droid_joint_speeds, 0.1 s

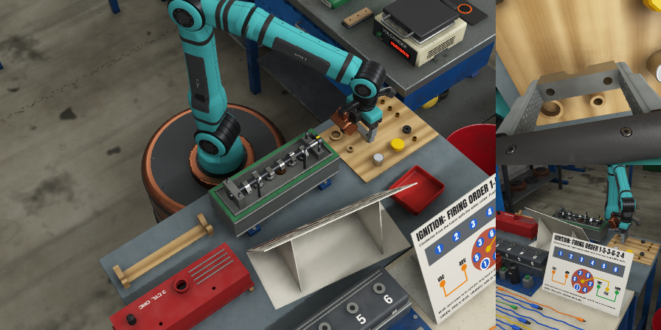R joints -27 -5 111 0 74 120, 534 243 56, 0 0 -100, 100 -5 0, 79. Camera 1324 -681 1553, -49 31 -81, 61 79 -7

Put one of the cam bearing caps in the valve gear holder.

[0.01, 0.02, 0.10, 0.00, -0.13, -0.01, 0.37]
